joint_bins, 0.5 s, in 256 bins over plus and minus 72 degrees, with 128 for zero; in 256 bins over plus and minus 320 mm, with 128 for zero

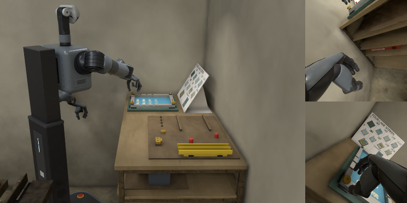R joints 71 5 -73 62 35 -97 113, 638 72 968, 0 0 -100, 72 -69 0, 45, tips 16 16 123, 26 78 125, 6 77 124, -13 41 62. L joints 21 85 -100 125 -37 -50 124, 290 263 787, 1 0 -100, -100 0 -1, 30, tips 17 -24 124, 26 -70 125, 6 -70 125, -13 -41 66. Torso joints 735. Base. Camera -865 -1546 1597, 69 65 -31, 69 -72 1

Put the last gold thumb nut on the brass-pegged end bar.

106 174 134 190 122 115 132 123 128 128 128 128 128 128 128 128 128 128 128 129 128 128 128 127 127 129 129 80 128 128 128 128 128 128 128 128 128 128 128 128 128 128 128 128
